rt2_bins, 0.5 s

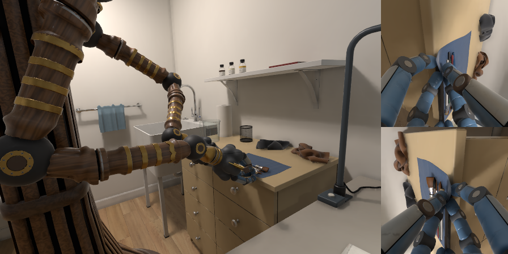R 534 -275 172, 85 -2 -52, -35 71 -61, 0, tips 0 -6 182, 24 2 185, 1 13 181, -12 1 185. L 539 -97 173, 86 -2 -52, 39 69 61, 3, tips 0 8 183, 28 -2 184, 2 -15 181, -11 -2 184. Base. Camera 1 -781 494, 48 86 -18, 86 -50 -7

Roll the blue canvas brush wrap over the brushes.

0 128 128 128 128 128 128 255 128 131 126 121 128 126 128 123 125 132 128 126 128 128 128 128 128 128 255 128 128 128 123 128 128 128 128 128 126 128 129 128 128 128
